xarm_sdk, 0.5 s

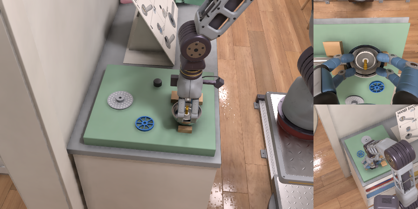R 656 55 65, -1 0 -100, -1 100 0, 47, tips 19 -32 130, 18 31 130, -18 31 130, -18 -32 131. Camera 686 746 785, 6 -70 -71, -99 -10 2
arm.set_servo_cartesian([656.2, 55.3, 65.4, 179.9, -0.6, -179.5])
arm.set_gripper_position(316)
arm.move_thumb(18.8, -31.9, 130.1)
arm.move_index(18.4, 31.1, 130.5)
arm.move_middle(-18.4, 30.9, 130.1)
arm.move_ring(-18.4, -31.7, 130.7)

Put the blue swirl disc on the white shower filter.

arm.set_servo_cartesian([688.6, 66.0, 107.2, 179.9, -0.5, -179.5])
arm.set_gripper_position(320)
arm.move_thumb(17.8, -31.8, 131.1)
arm.move_index(18.4, 31.6, 130.9)
arm.move_middle(-18.4, 32.7, 131.1)
arm.move_ring(-18.4, -32.1, 130.6)
